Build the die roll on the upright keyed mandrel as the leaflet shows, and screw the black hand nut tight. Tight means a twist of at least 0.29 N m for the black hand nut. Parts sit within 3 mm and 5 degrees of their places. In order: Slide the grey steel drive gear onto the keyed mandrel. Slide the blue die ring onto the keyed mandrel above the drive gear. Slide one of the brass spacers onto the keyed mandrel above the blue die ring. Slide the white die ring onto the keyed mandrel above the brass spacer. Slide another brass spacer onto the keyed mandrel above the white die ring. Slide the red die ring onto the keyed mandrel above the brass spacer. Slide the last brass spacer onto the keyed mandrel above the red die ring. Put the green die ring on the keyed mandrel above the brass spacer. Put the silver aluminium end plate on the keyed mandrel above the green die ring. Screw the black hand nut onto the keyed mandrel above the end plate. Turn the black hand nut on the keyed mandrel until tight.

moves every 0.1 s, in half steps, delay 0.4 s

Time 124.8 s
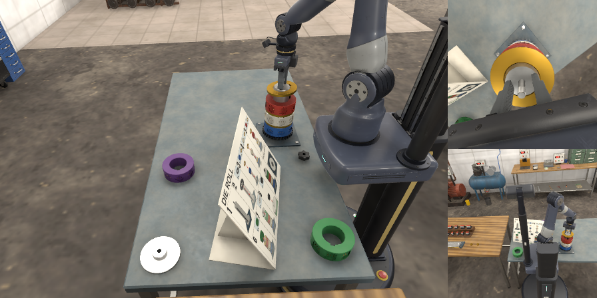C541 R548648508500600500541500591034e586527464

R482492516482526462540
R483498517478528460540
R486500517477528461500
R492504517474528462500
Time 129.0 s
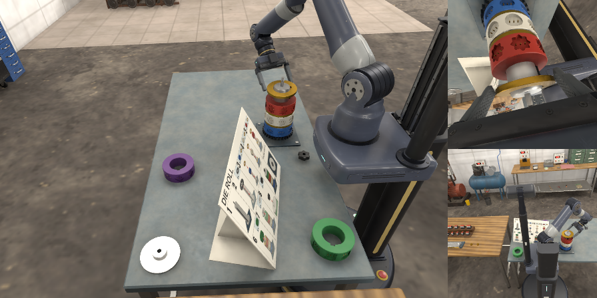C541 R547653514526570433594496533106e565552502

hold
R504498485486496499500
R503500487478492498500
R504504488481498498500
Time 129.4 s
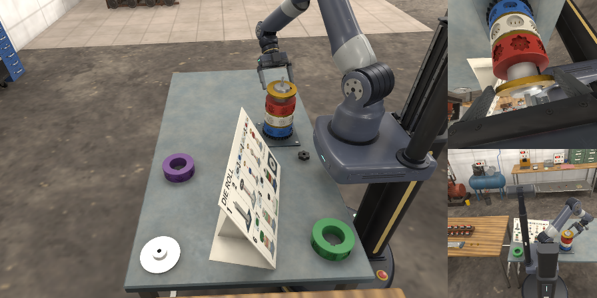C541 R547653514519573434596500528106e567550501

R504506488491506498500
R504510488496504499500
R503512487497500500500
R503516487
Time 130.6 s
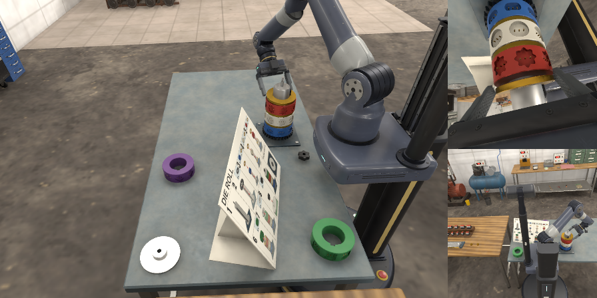C541 R547662514522565428595502531106e563559508

hold
R503506490500502500510
R501506496
R498504506
R492494527
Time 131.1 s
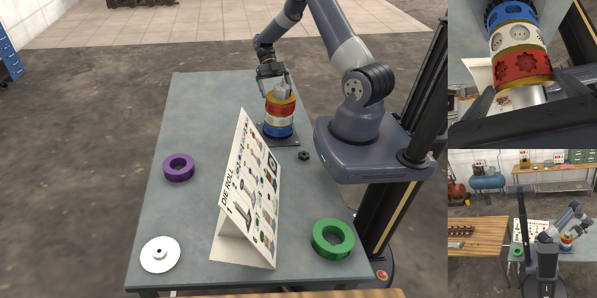C541 R547662514522565427595502531106e563560509

R488486541
R482478555
R480466553502500501460
R480440522513498503460
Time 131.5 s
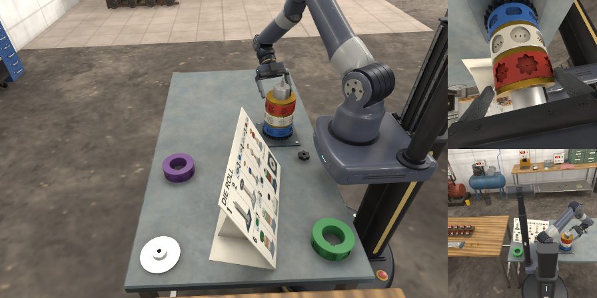C541 R546663515522565427595502531110e563561509

R479416481525498504460
R484400446525498504460
R491400428517498504460
R498414409515498504460
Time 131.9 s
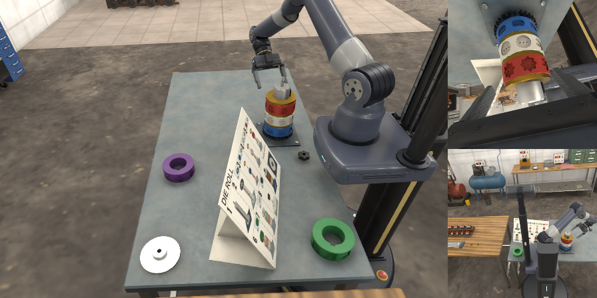C541 R542655526522567429595502531097e563561510

R507434395513498506460
R516454384513498506500
R523470378513498506500
R527484373513498506500
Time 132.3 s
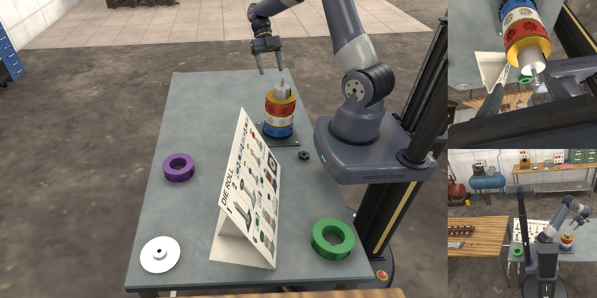C541 R539634512520578441595500532061e569540489

R527492373512498504500
R529502374512498504500
R527508376512500504500
R527514373513500506500
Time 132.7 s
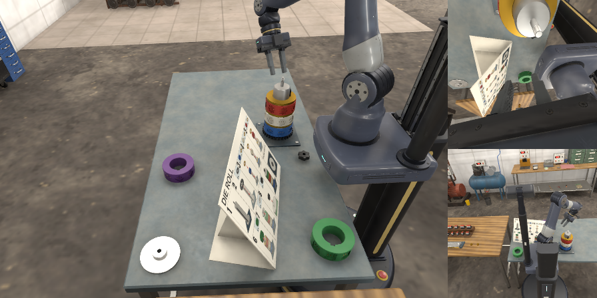C541 R543627486517585451594500534030e582528466

R526520378513498506500
R525524382512498504500
R523528388512500504500
R522532392512500504500
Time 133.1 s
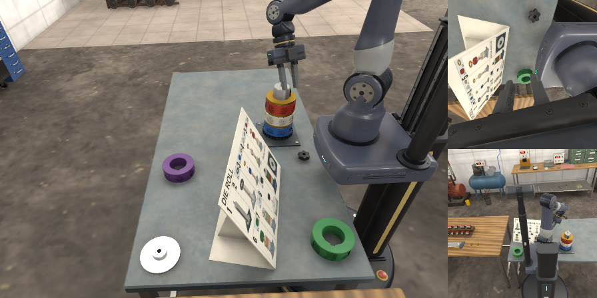C541 R548628462515590459594500535030e594524451

R524534396512500504500
R523536403512500504500
R525542405512500507500
R525548408512500507500
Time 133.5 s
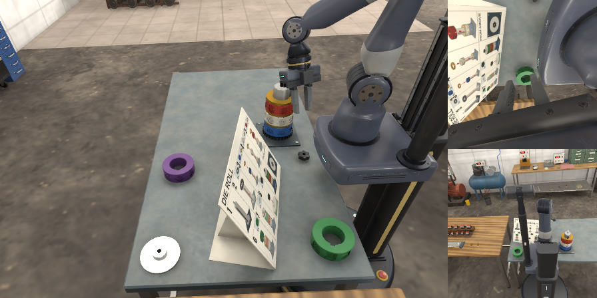C541 R553633436512594469593500536030e610524445

R524554409512500504500
R523564413513498506500
R522570418513498506500
R517550444507500503500
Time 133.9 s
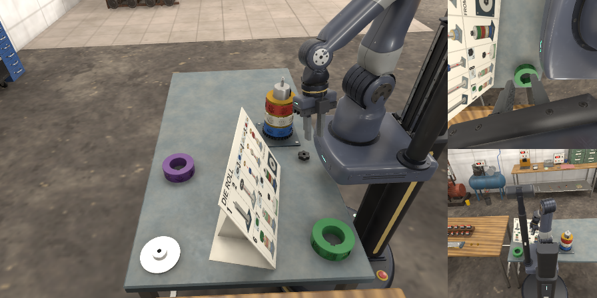C541 R558642414508597479593500536030e610524450

R506520477502500501500
hold
hold
hold
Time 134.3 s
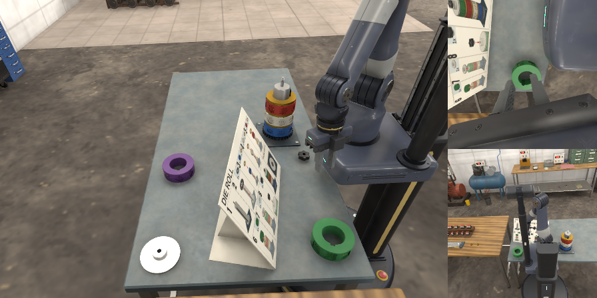C541 R563656396504599489593500537030e592525438

hold
hold
hold
R500502503
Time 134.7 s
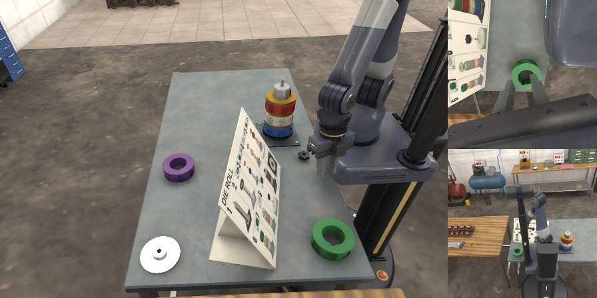C541 R564657395504599489593500537030e590525434

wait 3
R501504496503500500500
R502510488506500502500
R504522475510500503500
R509536463515500507500
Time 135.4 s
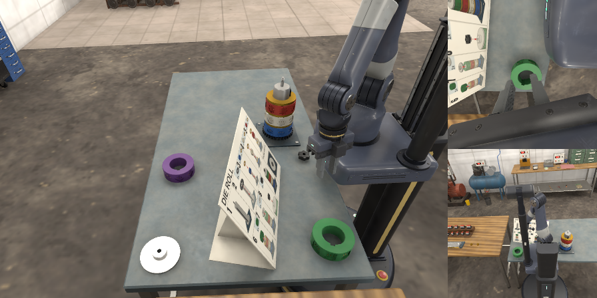C541 R564657395504599489593500537030e590525434

R514554450519498508500
R519566444521498509500
R522578438519498508500
R522584441513498506500
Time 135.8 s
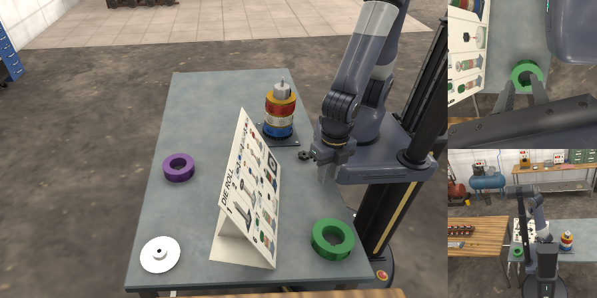C541 R565662390501600497593500537030e586528424

R521580458497496500500
R517568478482496493500
R511540493481496492500
R504520498488498496500
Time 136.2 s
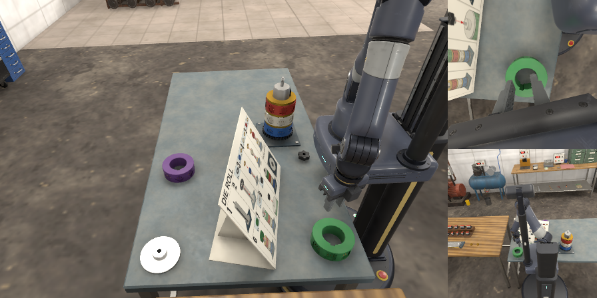C541 R569679376496599511592500539030e582540398

R502508501494500498500
hold
hold
R500498500
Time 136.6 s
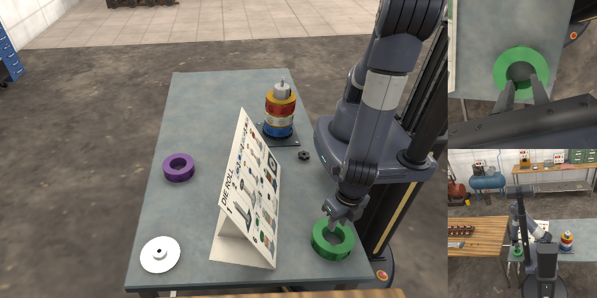C541 R572689373499600501591500542030e579547389

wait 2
R497514498
R495530493
R497534495
R498530499
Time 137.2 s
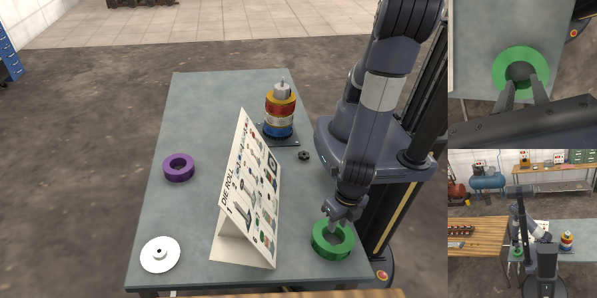C541 R572690373500600500591500541030e578548389

R499522502
R500512503500500500536
R500506503
hold
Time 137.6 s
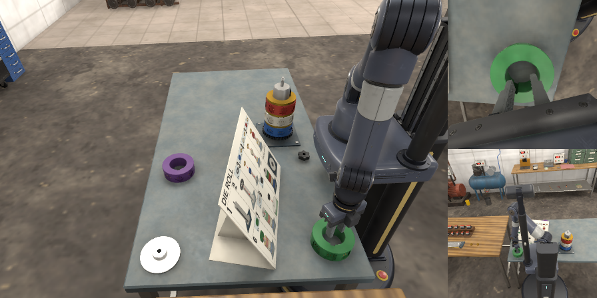C541 R572695372500600500591500541030e577552385

R500502500
hold
hold
hold
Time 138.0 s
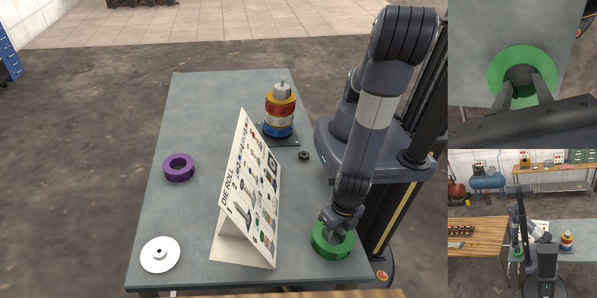C541 R571698372500600501591500541042e576555383

R499498502
R499496502
R499486502
R502476501
R502462501
R500452503
R500448503
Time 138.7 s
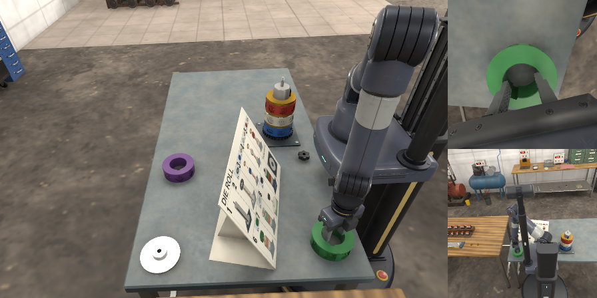C541 R571698372500600500591500541044e576555383

R500452503
R502464501
R500476500
hold
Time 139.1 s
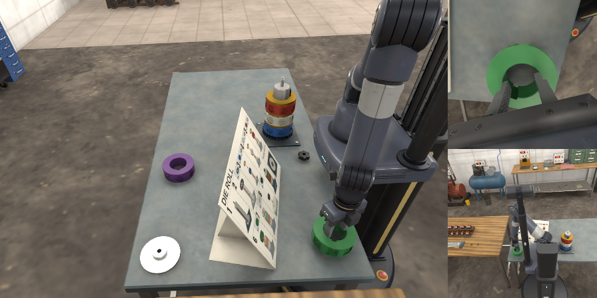C541 R571691372500600500591500541044e578549388

R499494502
hold
hold
hold
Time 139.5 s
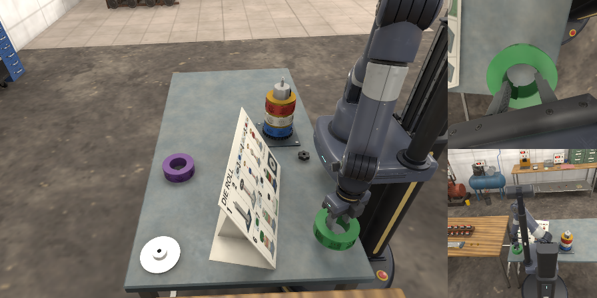C541 R571684372500600500591500541044e580543394

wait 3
R498484503500498500500
R491468508500494500500
R472450519502484501500
R454438532503474502500
R441438545503466502500
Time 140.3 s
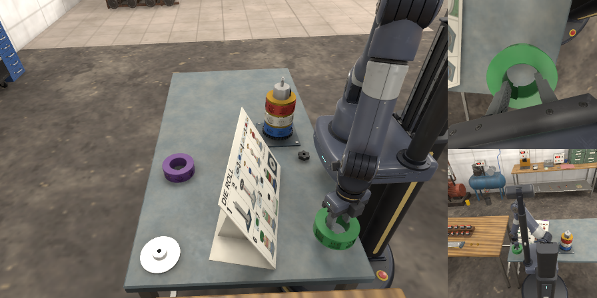C541 R571683372500600501591500542045e580543395

R435446553502462501500
R437454557498462499500
R441460558498462499500
R447464560497462498500
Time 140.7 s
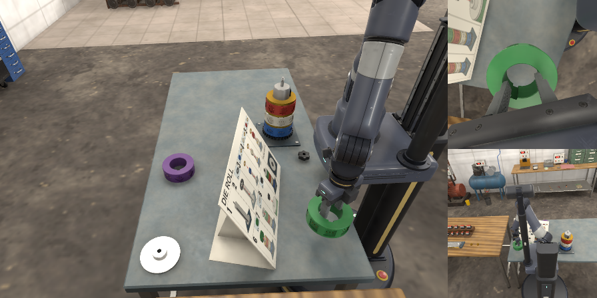C541 R562671378498600502582500557045e580535408

R453466562498464496500
R459464567498464496500
R467466571497464498500
R474464577497464495500
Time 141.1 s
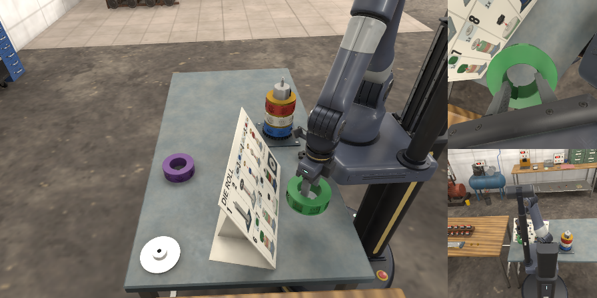C541 R549662390499600501563500578045e578530422

R481464582498464493500
R485462586498464493500
R491462588499464494500
R495458593499464494500
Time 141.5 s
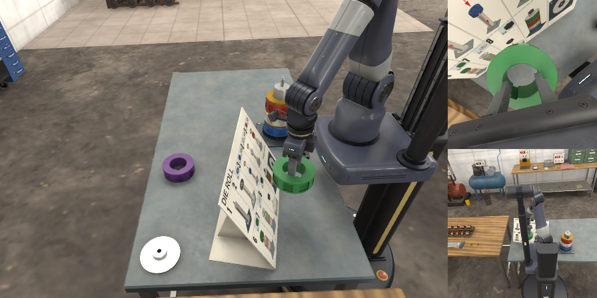C541 R541655405503600499539500592045e581527434

R498458596499464494500
R500456600499464494500
R503454602499464494500
R504454601501466496500
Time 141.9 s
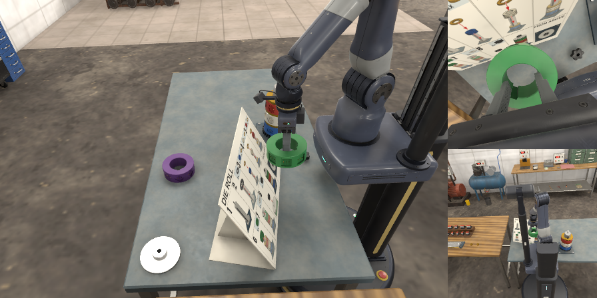C541 R539648422508600499516500599045e586525441

R506454605501464498500
R510454603503466500500
R510456603502468501500
R511458601500468503500
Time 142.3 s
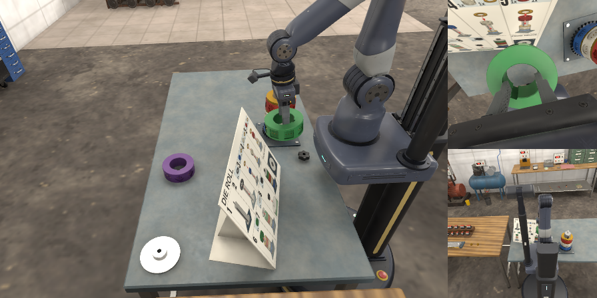C541 R539638446512599501486501599045e597524447

R514462601500468503500
R514468601499470504500
R514474598498472506500
R514484601497472507500
